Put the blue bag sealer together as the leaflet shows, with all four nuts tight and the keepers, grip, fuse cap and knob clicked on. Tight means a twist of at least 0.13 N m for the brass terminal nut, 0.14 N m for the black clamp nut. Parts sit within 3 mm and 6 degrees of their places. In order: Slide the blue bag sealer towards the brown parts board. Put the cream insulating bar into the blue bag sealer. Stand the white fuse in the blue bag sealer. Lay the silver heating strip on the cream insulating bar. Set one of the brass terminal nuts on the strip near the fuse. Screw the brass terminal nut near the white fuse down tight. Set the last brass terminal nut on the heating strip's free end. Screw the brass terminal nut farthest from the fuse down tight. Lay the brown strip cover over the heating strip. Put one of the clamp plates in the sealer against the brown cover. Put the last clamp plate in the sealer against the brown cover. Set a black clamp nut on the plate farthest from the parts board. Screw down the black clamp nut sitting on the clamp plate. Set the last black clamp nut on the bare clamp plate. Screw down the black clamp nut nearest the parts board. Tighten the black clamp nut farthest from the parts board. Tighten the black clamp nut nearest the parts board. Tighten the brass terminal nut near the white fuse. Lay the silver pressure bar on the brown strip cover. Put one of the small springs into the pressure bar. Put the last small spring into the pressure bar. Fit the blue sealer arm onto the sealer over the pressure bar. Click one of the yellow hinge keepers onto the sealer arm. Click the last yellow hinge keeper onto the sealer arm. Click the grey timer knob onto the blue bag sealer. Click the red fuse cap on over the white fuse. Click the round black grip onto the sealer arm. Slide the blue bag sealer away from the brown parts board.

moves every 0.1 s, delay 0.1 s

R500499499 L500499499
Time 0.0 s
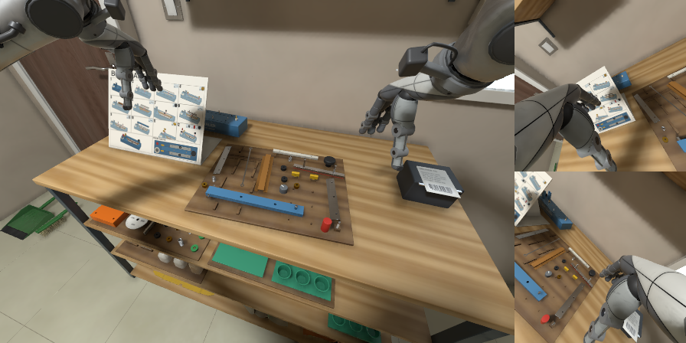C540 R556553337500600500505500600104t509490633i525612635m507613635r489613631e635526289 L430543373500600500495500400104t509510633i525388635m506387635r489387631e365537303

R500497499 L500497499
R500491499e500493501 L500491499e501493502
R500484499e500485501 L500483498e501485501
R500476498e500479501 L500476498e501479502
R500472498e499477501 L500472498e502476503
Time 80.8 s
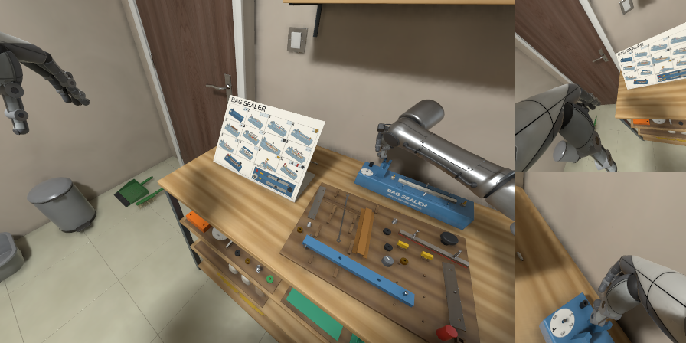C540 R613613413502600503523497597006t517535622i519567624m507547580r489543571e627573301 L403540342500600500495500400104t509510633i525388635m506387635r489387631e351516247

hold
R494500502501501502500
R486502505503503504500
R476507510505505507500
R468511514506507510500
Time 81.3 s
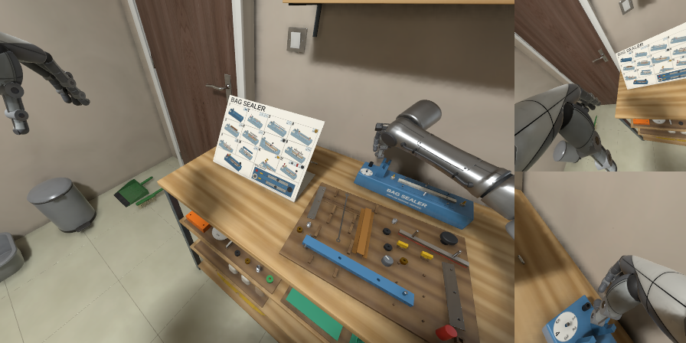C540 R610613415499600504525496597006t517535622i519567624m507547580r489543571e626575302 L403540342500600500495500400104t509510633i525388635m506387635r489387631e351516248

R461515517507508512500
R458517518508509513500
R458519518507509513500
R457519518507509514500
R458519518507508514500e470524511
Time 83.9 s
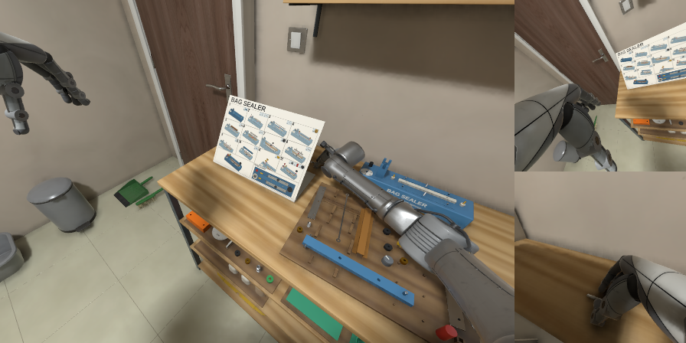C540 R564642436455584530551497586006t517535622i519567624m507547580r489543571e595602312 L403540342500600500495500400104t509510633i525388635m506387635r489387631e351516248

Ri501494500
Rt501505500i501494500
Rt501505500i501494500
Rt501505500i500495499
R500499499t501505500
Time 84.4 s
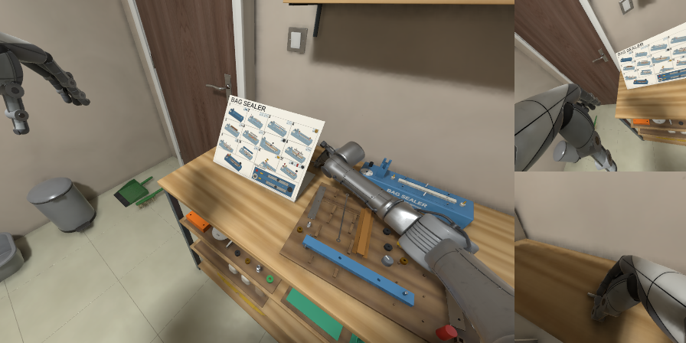C540 R564642436455584530551497586000t518541622i520558624m507547580r489543571e595602312 L403540342500600500495500400104t509510633i525388635m506387635r489387631e351517248

R500495498t500502499
R501491499t500504498i501494497m500500497r500500497
R501487499t500502499i501496498
R500486499t500502499m500500496r500500497
R501488498i500498499m500500497r500501497
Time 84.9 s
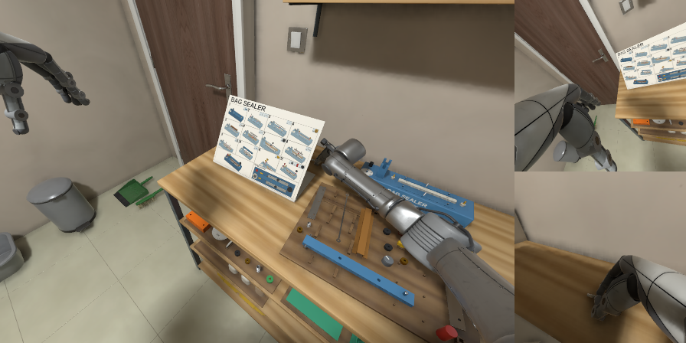C540 R564639436455584530551496586000t518542623i520557624m507547577r489543568e595601312 L403540342500600500495500400104t509510633i525388635m506387635r489387631e351516247

R501492499m500500497
hold
hold
hold
Rt500504499i500497499
R503497497501498498500
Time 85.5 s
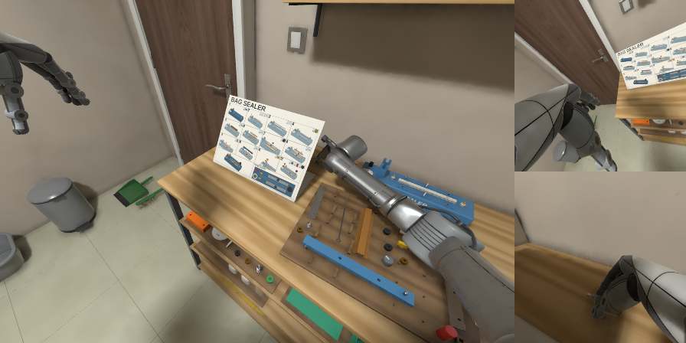C540 R564637436455584530551497586000t518541623i519557624m507547574r489544566e596600313 L403540342500600500495500400104t509510633i525388635m506387635r489387631e351516247

R507493495501496494500
R512489493502494489500
R515486492503492485500
R517486490503491483500e519487496
R517486490502490483500
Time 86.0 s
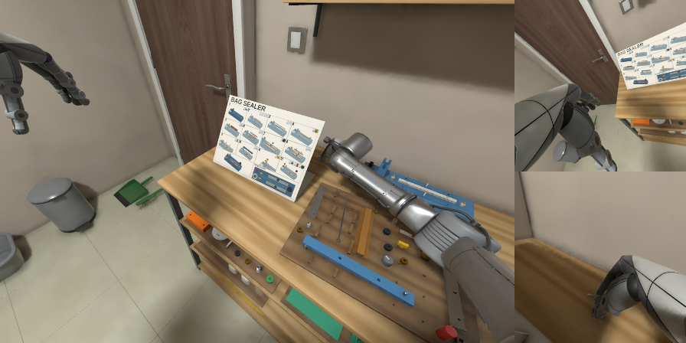C540 R569632434468590529540485590000t518542623i519557624m507547574r489544566e601598311 L403540342500600500495500400104t509510633i525388635m506387635r489387631e351516247

R517487490502490483500
R517487490501490483500
R516488490501491482500
R516488490500491482500
R516489490499492482500
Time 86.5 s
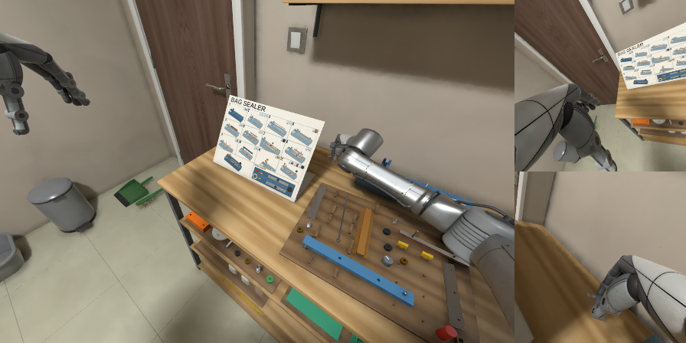C540 R579626429496596528515472595000t518542623i519557624m507547574r489544566e613590308 L403540342500600500495500400104t509510633i525388635m506387635r489387631e351516247

R517488490499492482500
R516489490499492482500
R517490490498493482500
R516491490497493482500e510481499
R516491490497494482500
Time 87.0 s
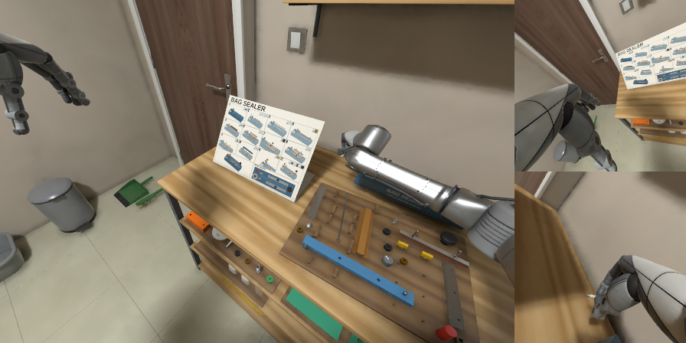C540 R588621424521594528495473596000t518542623i519557624m507547574r489544566e618584306 L403540342500600500495500400104t509510633i525388635m506387635r489387631e351516247

R516490491497494482500
R516492490497495481500
R516492490496495481500
R517492490496496481500
R516494491496496481500
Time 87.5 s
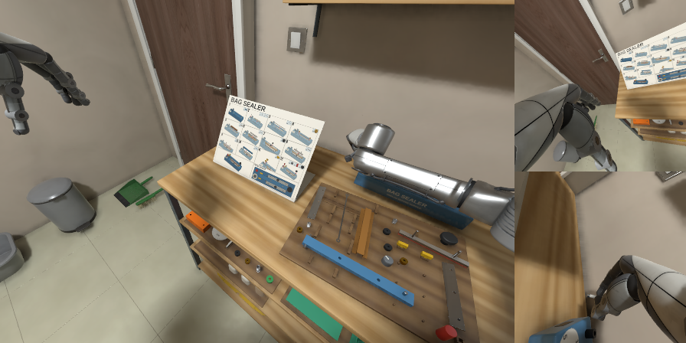C540 R599616419551582526476484596000t518542623i519557624m507547574r489544566e623575305 L403540342500600500495500400104t509510633i525388635m506387635r489387631e351516247

R516495490496497481500t500504498
R516496490495498481500
R516498490495498481500
R515502492496498482500t500504498
R513506493497499485500t500504498e498498503
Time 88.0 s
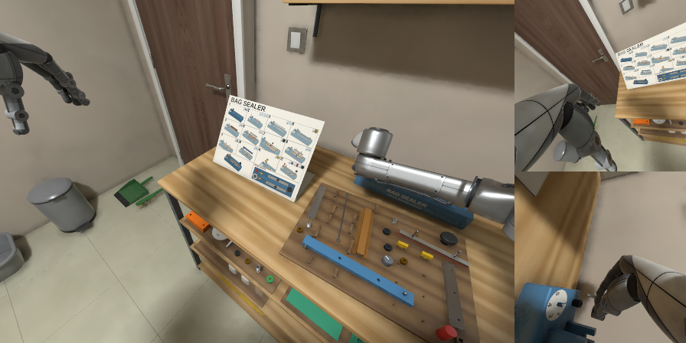C540 R607614415573564524469499595000t518542623i519557624m507547574r489544566e624572305 L403540342500600500495500400104t509510633i525388635m506387635r489387631e351516247

R509506495497500490500t500504498
R505502497t500504498
Rt500504498
Rt500504499
Rt500504499
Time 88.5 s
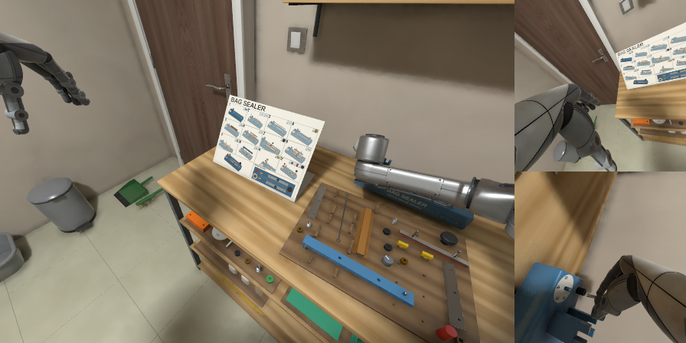C540 R611616414580555523469506595000t518542622i519557624m507547574r489544566e624571305 L403540342500600500495500400104t509510633i525388635m506387635r489387631e351517248

R500500499501500501500t500504498
R500502499501500503500t500504498
R500503499501500504500t500504498
Rt500504498
Rt500504498
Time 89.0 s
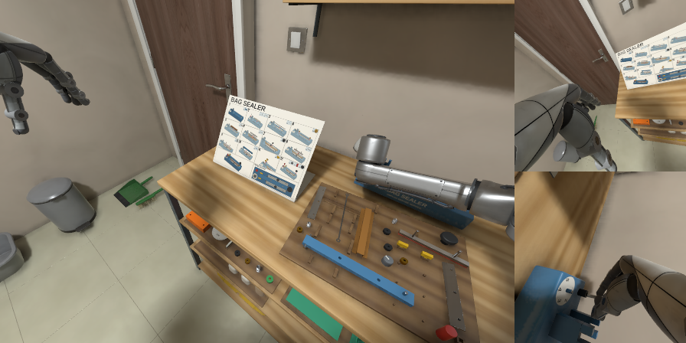C540 R610617414578558523469504595000t518542622i519557624m507547574r489544566e625572304 L403540342500600500495500400104t509510633i525388635m506387635r489387631e351516248

Rt499504498
Rt499504499
Rt499504499
R499499500t499504498
Rt500504498
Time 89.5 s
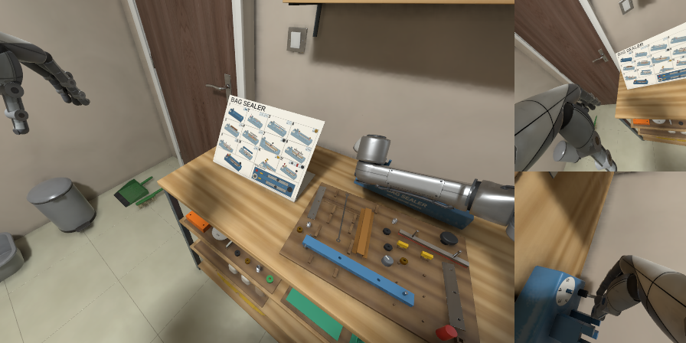C540 R610617414578558523469504595000t518542623i519557624m507547574r489544566e624572304 L403540342500600500495500400104t509510633i525388635m506387635r489387631e351517248

Rt500504498
R501500499t499504498
R501501499t499504498
R500502499t499504499
R500502499t499504499
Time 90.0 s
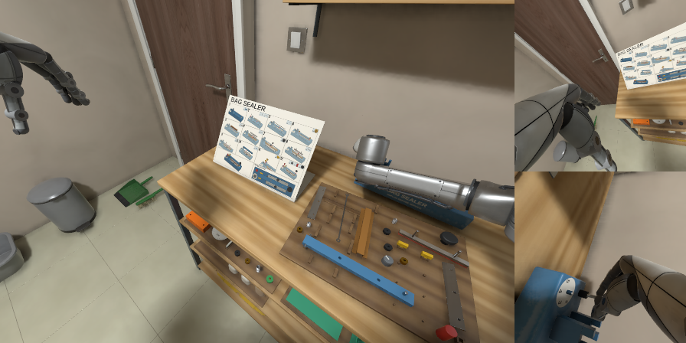C540 R610618414578558523469504595000t518542622i519557624m507547574r489544566e624572305 L403540342500600500495500400104t509510633i525388635m506387635r489387631e351517248

Rt499504498
Rt500504498
Rt499504498
Rt499504498
Rt499504498
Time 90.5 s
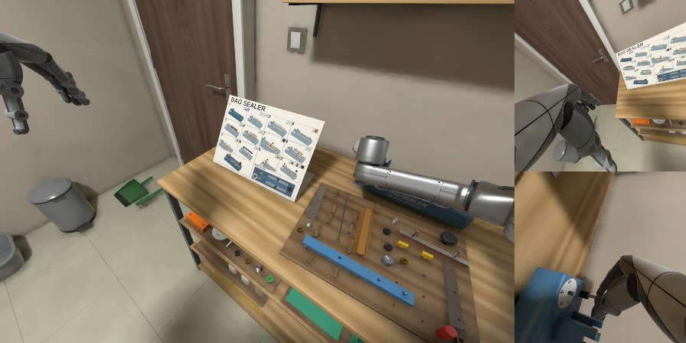C540 R610618414578558523469504595000t518542622i519557624m507547574r489544566e624573305 L403540342500600500495500400104t509510633i525388635m506387635r489387631e351516248

R501500499t499504498
R501502498t499504499
R500504498t499504499
R500504499t499504498
R500504499t499504498
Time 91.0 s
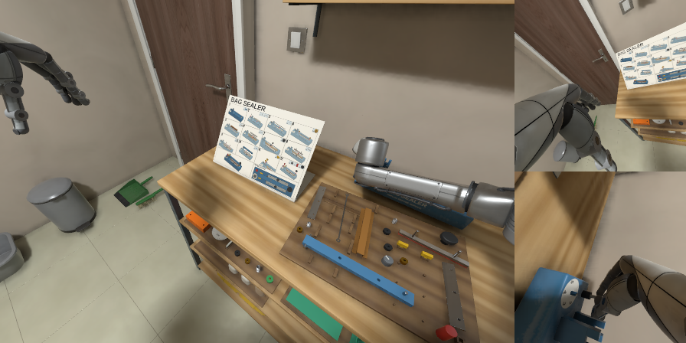C540 R610620414578558523469504595000t518542623i519557624m507547574r489544566e624573304 L403540342500600500495500400104t509510633i525388635m506387635r489387631e351516248

R500503499t499504498
R500502499t499504498
Rt499504498
R501500499t499504499
Rt499504499
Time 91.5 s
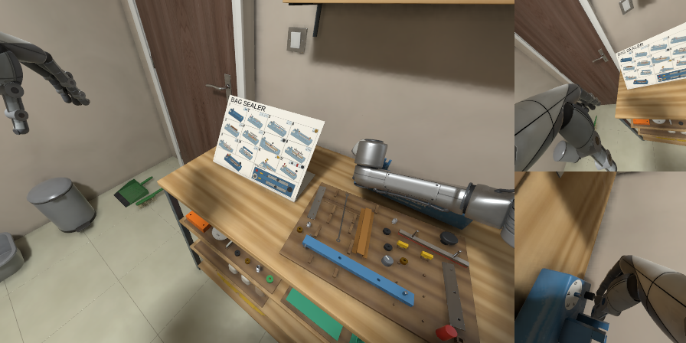C540 R610621414578558523469504595000t518541622i519557624m507547574r489544566e624574305 L403540342500600500495500400104t509510633i525388635m506387635r489387631e351516248

Rt499504499
Rt499502499i500499499
Rt500500499i500501500
Rt500499500
Rt500499500
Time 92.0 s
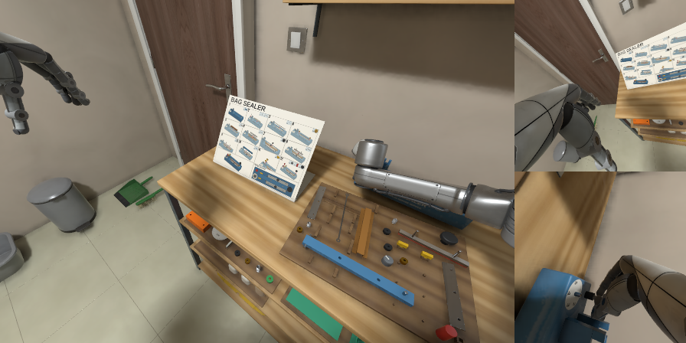C540 R610621414578558523469504595000t518541622i520557624m507547574r489544566e624574304 L403540342500600500495500400104t509510633i525388635m506387635r489387631e351517248

Rt500499500i500502500
Rt500498500
Rt499495500i499506500m500500501r500500501
Rt499494500i499508500m500500502r500499503
Rt499497500i499506500m500499503r500499504
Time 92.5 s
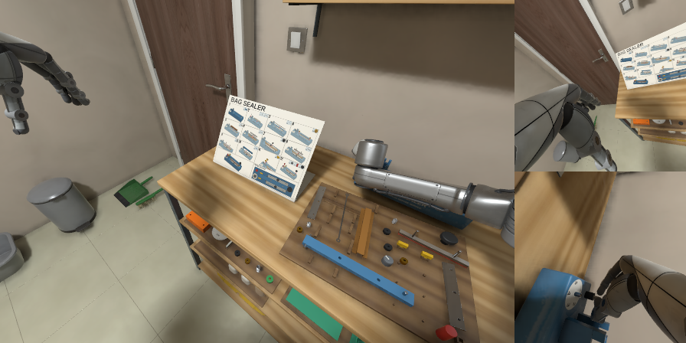C540 R610621414578558523469504595001t517537622i519562624m507547574r489544567e624574304 L403540342500600500495500400104t509510633i525388635m506387635r489387631e351517248

Rm500499503
Rm500500502r500500502
Rm500500502
Rm500501502r500500501
hold
Rm500501502
R500495498
R500488498
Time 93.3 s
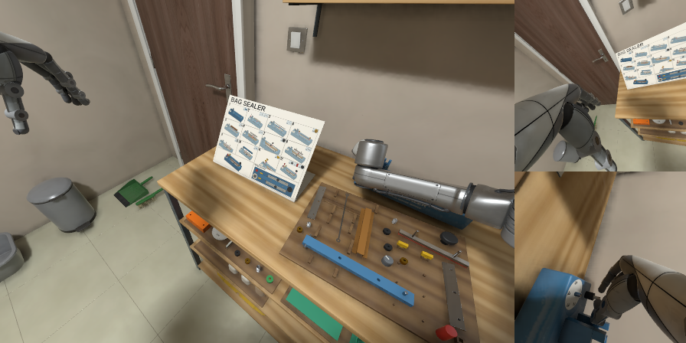C540 R610621414578558523469504595005t517535622i518566624m507547580r489543571e624574304 L403540342500600500495500400104t509510633i525388635m506387635r489387631e351516248

R500479499
R501470499
R501468499
R500473499
R500484499
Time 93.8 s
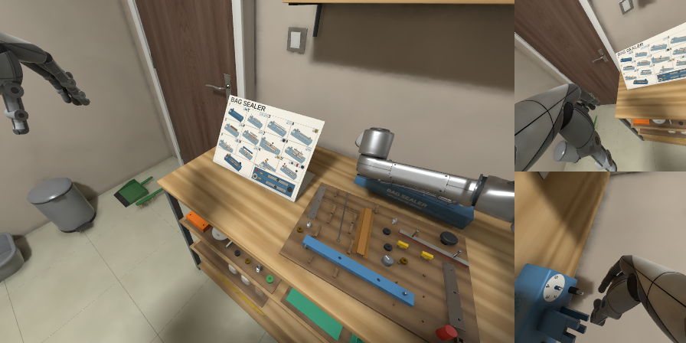C540 R610610414578558524469503595005t517535622i518566624m507547580r489543571e626569304 L403540342500600500495500400104t509510633i525388635m506387635r489387631e351516248

R500492499
hold
hold
hold
B498497502
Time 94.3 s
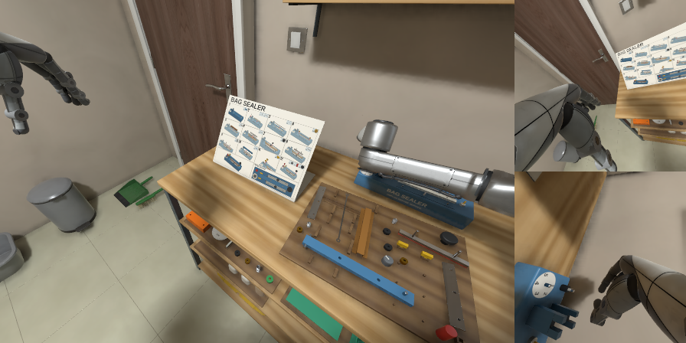C540 R610606414578558523469504595005t517535622i518566624m507547580r489543571e626567304 L403540342500600500495500400104t509510633i525388635m506387635r489387631e351517248

B491489508
B481476516
B473465524
B467457529
R503499498 B464454531
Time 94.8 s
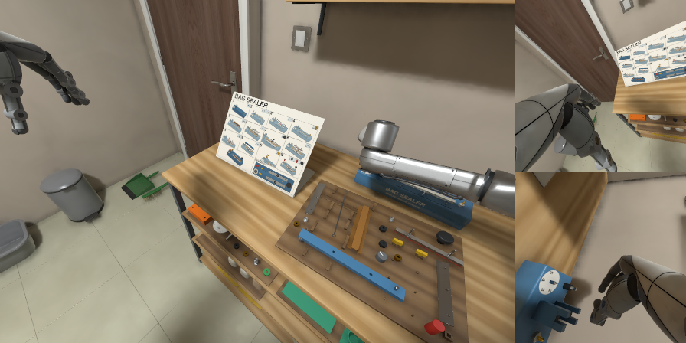C540 R611606413578558523469503595005t517535622i518566624m507547580r489543571e627567304 L404539341500600500495500400104t509510633i525388635m506387635r489387631e352516247

B464454530
B469459527
B475468522
B484480514
hold
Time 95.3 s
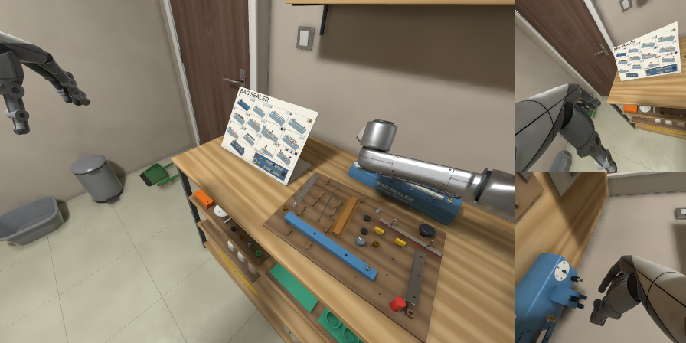C540 R610606415578558523469503595005t517535622i518566624m507547580r489543571e624567306 L403539342500600500495500400104t509510633i525388635m506387635r489387631e349517251

hold
hold
hold
hold
hold
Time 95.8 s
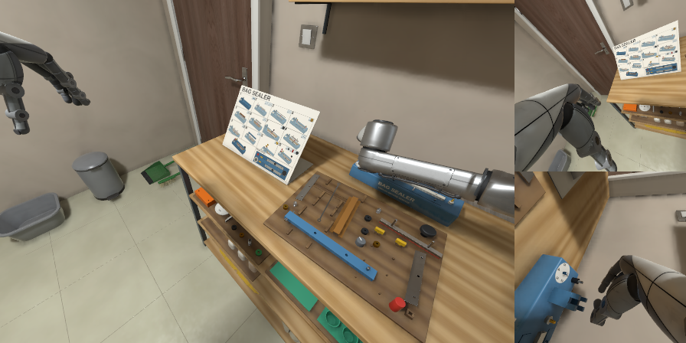C540 R610606414578558523469504595005t517535622i518566624m507547580r489543571e626567304 L404540342500600500495500400104t509510633i525388635m506387635r489387631e351516247

hold
hold
hold
hold
R494500493502502504500t500501500i500499500
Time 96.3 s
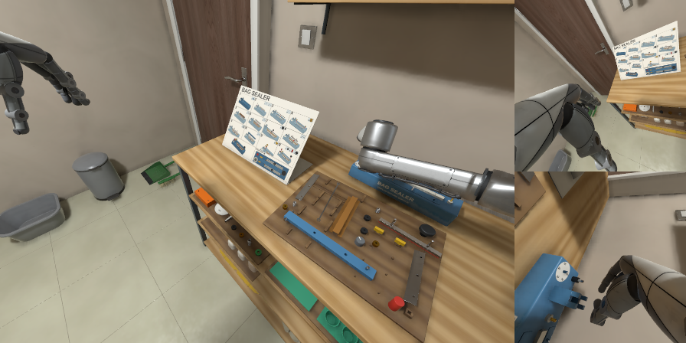C540 R610606414578558523469504595005t517535622i518566624m507547580r489543571e626567304 L403540342500600500495500400104t509510633i525388635m506387635r489387631e351517247

R487502488503505507500t501504500i501495500
R479506483504508511500t501505500
R475510480504510514500t501505500i501494500
R473512477504511516500t501505500i500495500
R472512477504511516500t501505500i500495500
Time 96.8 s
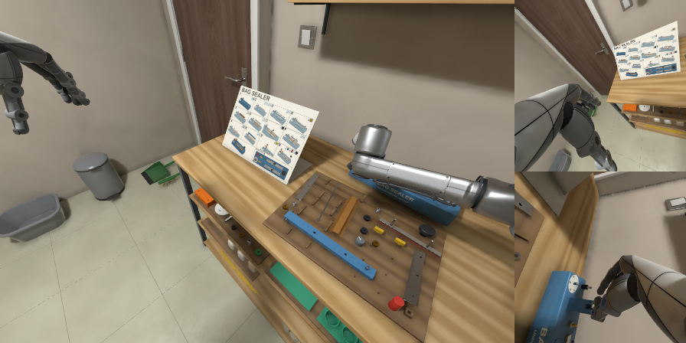C540 R601610407569570518481493598000t518541623i520560624m507547581r489543571e626571303 L403540342500600500495500400104t509510633i525388635m506387635r489387631e351517248

R472513476503510516500t500501499i500499499
R473514477502510517500t501504499i501496498m500500498r500500499e496515499
R473514477502510517500t501506498i501494497m500500496r500500497
R472514477501510517500r500500497
R472514476501509517500t500503499i500497499m500500497r500500497
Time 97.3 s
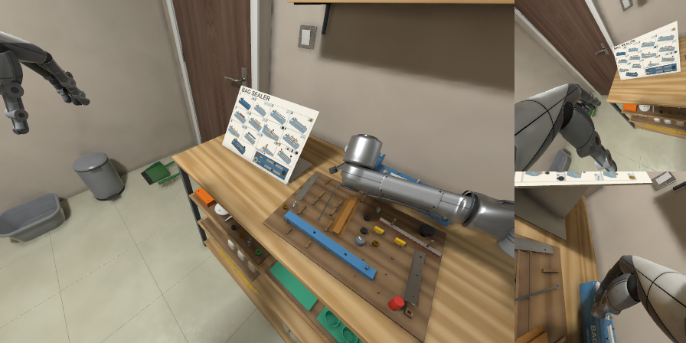C540 R585618394548587512502485599000t519544622i520556624m507547578r489543569e625579301 L403540342500600500495500400104t509510633i525388635m506387635r489387631e351517248

R473515477500509518500m500500497r500500497
R474516477500509518500t500502499m500500497r500501498
R474516477499509518500
R474517476499508518500i501498498r500501499e496521491
R475517478499507517500
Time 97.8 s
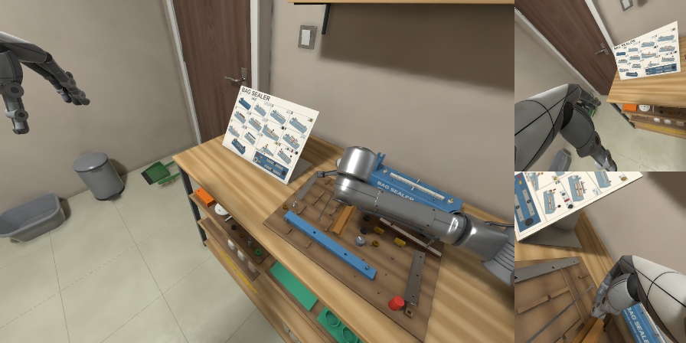C540 R569628381516599506524490597000t519544622i520556624m507547574r489544565e623593297 L403540342500600500495500400104t509510633i525388635m506387635r489387631e351517248

R481516482499505513500
R487513488499503509500t500502499i500498499
R494507493499501505500
R498503497
hold
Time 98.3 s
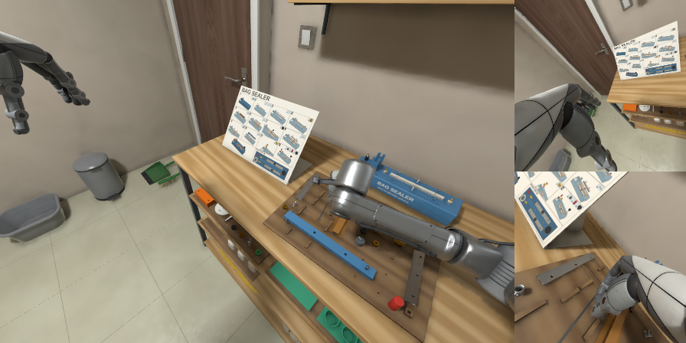C540 R562633376501600504530496595000t519544622i520557623m507547574r489545565e622599293 L403540342500600500495500400104t509510633i525388635m506387635r489387631e351517248

hold
R501503500
R502508501
R502511501
R501511500500500501500
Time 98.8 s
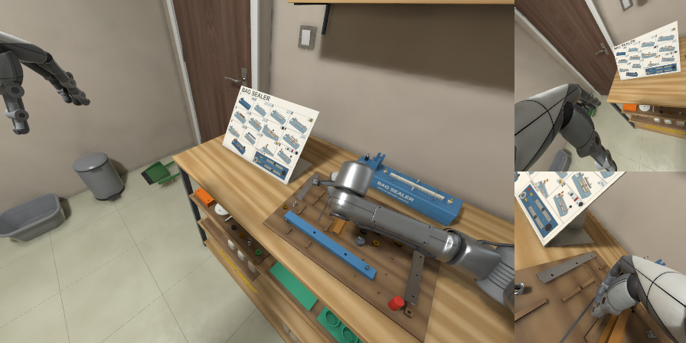C540 R562636376502600504530496595000t519544622i520557623m507547574r489545565e621600293 L403540342500600500495500400104t509510633i525388635m506387635r489387631e351517248

R501511499
R501510499
R501506499
hold
Rt501504499i501496499m500500499
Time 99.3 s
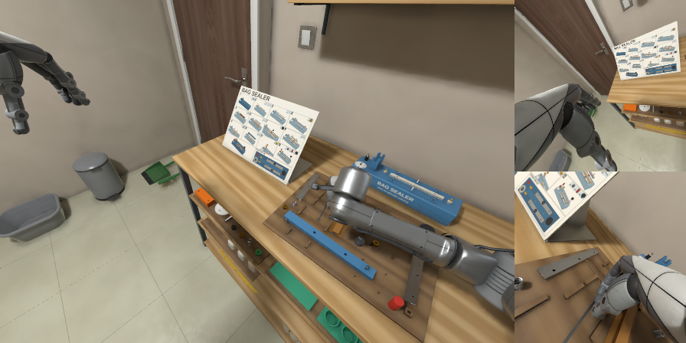C540 R562640377501600504530496595000t519544622i520556623m507547573r489545565e621603292 L403540342500600500495500400104t509510633i525388635m506387635r489387631e351517248

Rm500501498r500501498
Rm500501497
R498501496r500501498
R495501493t500505499i500496499
R493501491r500500499
R493501491
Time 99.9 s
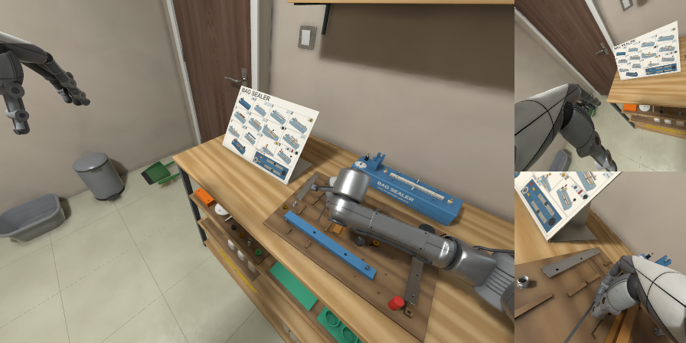C540 R561640375500600504530496595000t519544622i520556623m507548570r489546562e621603291 L403540342500600500495500400104t509510633i525388635m506387635r489387631e351517248

R492501491m500500499
R492501490i501495498e498501502
R492501490
R493501490
R493501490
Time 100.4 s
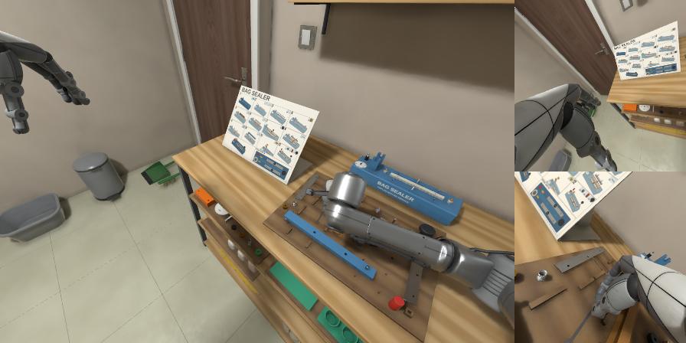C540 R557640371501600504530496595000t519545622i520557624m507548569r489546562e620604292 L403540342500600500495500400104t509510633i525388635m506387635r489387631e351517248

R493500491
R493500491
R493500491
R493500492
R493500492
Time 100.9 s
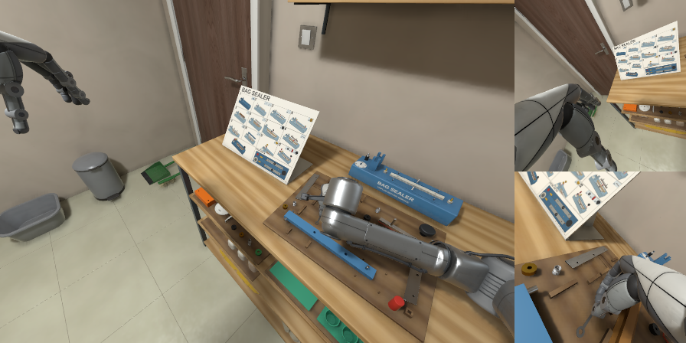C540 R553640366501600504530496595000t519545622i520556624m507548569r489546562e618606291 L403540342500600500495500400104t509510633i525388635m506387635r489387631e351517248

R493500492t500502499i500497499m499500501r500500501
R494500491m499499502r500499502
R494500491m500499503r500499502
R493500492r500499502
R494501492i501498499m500500502
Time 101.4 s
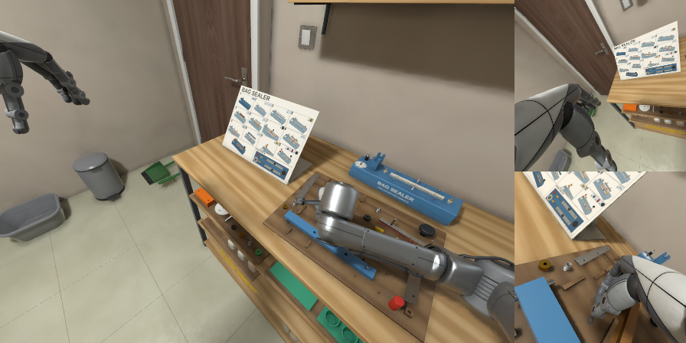C540 R549640363501600504530496595000t519544622i519557624m507547572r489545564e617608291 L403540342500600500495500400104t509510633i525388635m506387635r489387631e351517248

R495501493
Rt500502499
R499500498
hold
hold
R500493500i500498499
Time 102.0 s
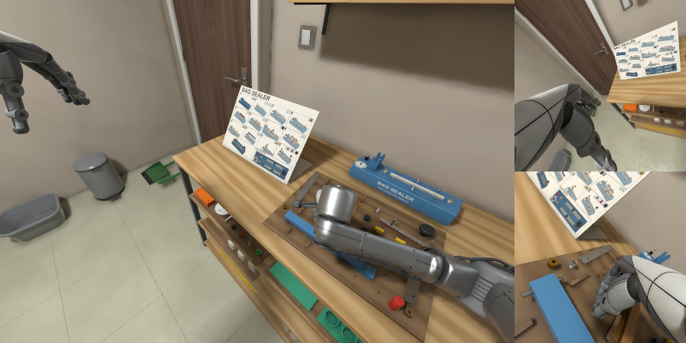C540 R547640360501600504530496595000t519544622i520557624m507547573r489544565e615609291 L403540342500600500495500400104t509510633i525388635m506387635r489387631e351517248

R502486501
R509482506503500499500e506488504
R516484511507500498500
R522488516510500496500
R524492517512500496500
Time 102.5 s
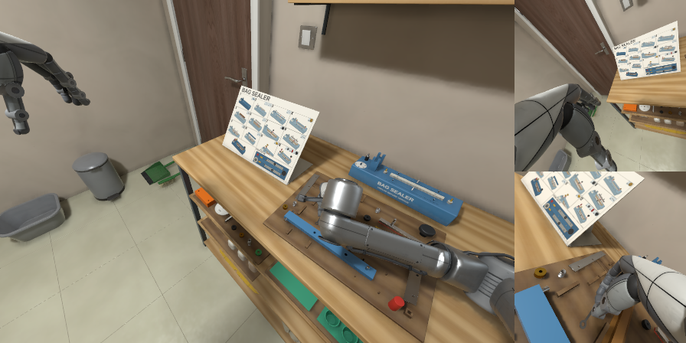C540 R551634364503599510530490595000t519544622i520557624m507547573r489544565e618606292 L403540342500600500495500400104t509510633i525388635m506387635r489387631e351517248

R521494515510500497500
R515496511507500498500
R508497506
R503498501502500500500
R501499499
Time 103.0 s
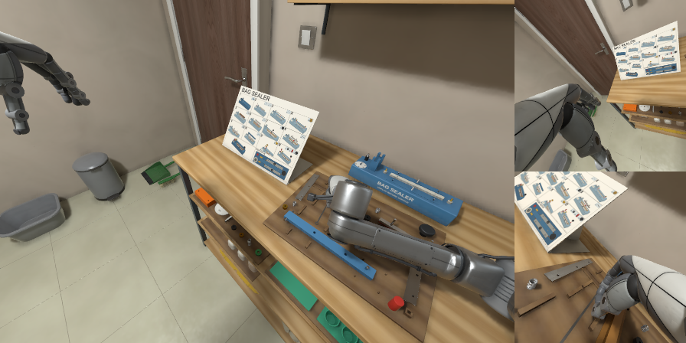C540 R559632371507597522529477593000t519544622i520557624m507547573r489544565e622604289 L403540342500600500495500400104t509510633i525388635m506387635r489387631e351517248

hold
Ri500499499
Rt501508500i499505502m500499505r500500502
Rt504524499i498547509m499506534r500495516
Rt508545490i503579496m497548561r498517552
Rt509546482i505582475m494607536r494572559
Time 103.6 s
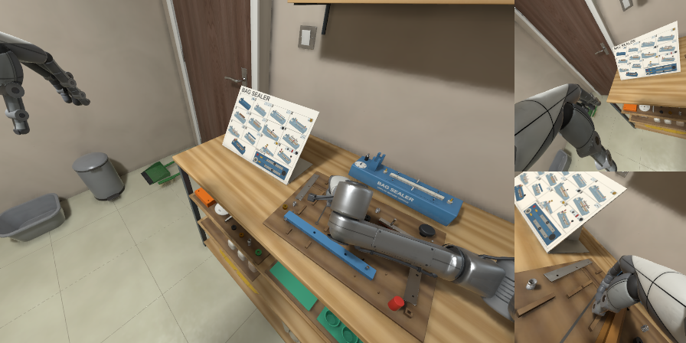C540 R559632371507597523529476593000t520553623i518573630m508545586r489542570e622604289 L403540342500600500495500400104t509510633i525388635m506387635r489387631e351517248

Rt507533482i510547475m498604502r493608523
Rt504516488m503559479r494590483
Rt502507493i504501499r499532484
Rt500501499i498490510m502499500r500505495
Rt498487501i491459526m500454519r501479512
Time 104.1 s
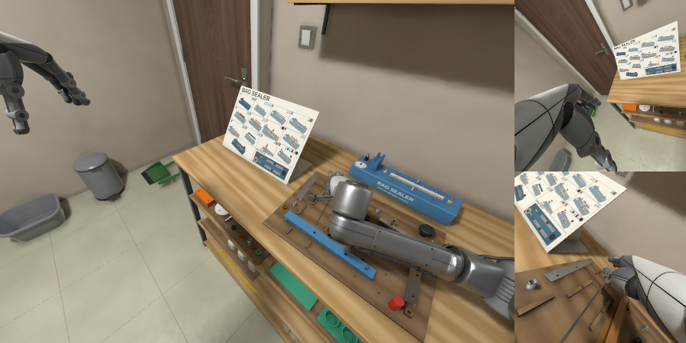C540 R559632371507597523529476593037t530602603i528651610m504659617r482649612e622604289 L403540342500600500495500400104t509510633i525388635m506387635r489387631e351517248

Rt495468495i490425527m501405502r504427512
Rt494454485i495419513m502402461r507401475
Rt495461483i500445500m502444450r506427449
Rt498482486m501485470r503473453
hold
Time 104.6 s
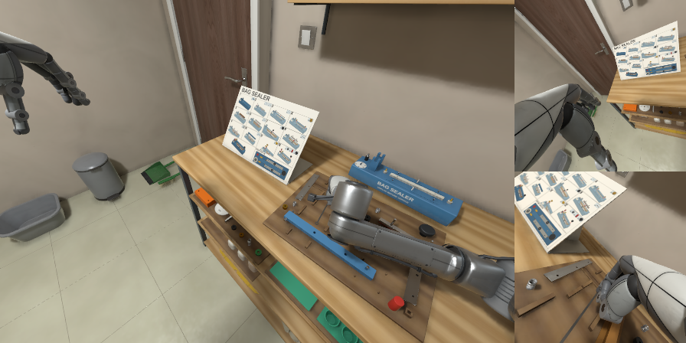C540 R559632371507597523529476593000t523555593i517564638m506549593r488546593e622604289 L403540342500600500495500400104t509510633i525388635m506387635r489387631e351517248

Rt500498499i500497499m501499494r500500493
Rt500498499i500497499m501500494
R500503498497500501500t500498498
R500506498494500502500m500500499
R500508498495500502500i500499500
